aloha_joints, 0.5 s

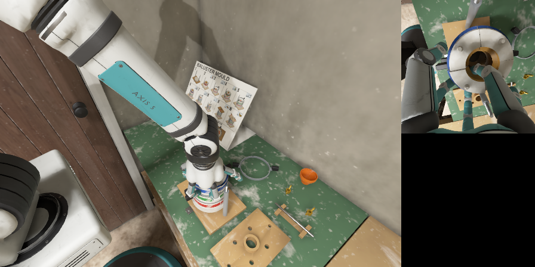R joints 26 14 134 23 29 28, 435 -127 144, 15 14 -98, 29 -95 -9, 124, tips 0 -73 149, 17 -5 149, 61 83 140, -20 27 146, -32 -11 147. Torso joints 733. Base. Camera 207 -376 645, 50 56 -66, 71 -70 -6
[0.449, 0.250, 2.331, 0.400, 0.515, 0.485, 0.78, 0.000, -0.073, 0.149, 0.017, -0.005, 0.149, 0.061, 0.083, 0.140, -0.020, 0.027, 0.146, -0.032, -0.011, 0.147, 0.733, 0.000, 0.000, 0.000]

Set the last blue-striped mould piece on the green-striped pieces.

[0.446, 0.265, 2.330, 0.410, 0.500, 0.476, 0.78, 0.000, -0.078, 0.149, 0.013, -0.004, 0.145, 0.060, 0.082, 0.140, -0.019, 0.028, 0.145, -0.032, -0.012, 0.146, 0.733, 0.000, 0.000, 0.000]
